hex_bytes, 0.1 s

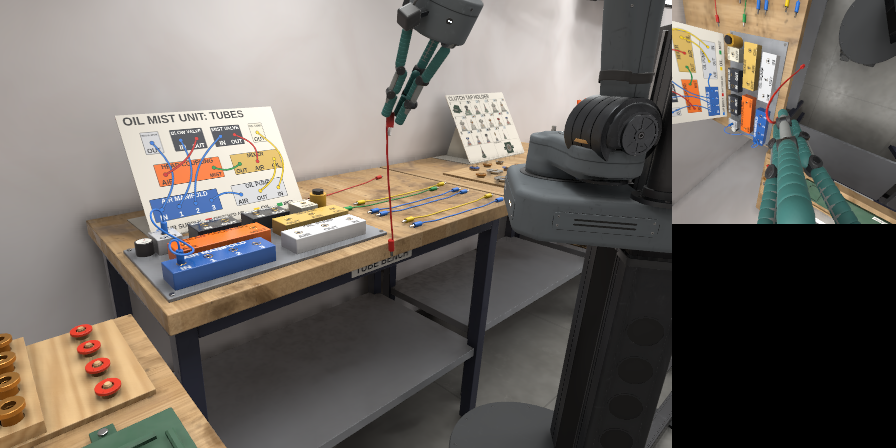R 102 67 771, -32 88 34, 95 30 12, 15. Base. Camera 1184, 0 33 94, 100 0 0

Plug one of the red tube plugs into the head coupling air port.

800800800800800800EF7800800800
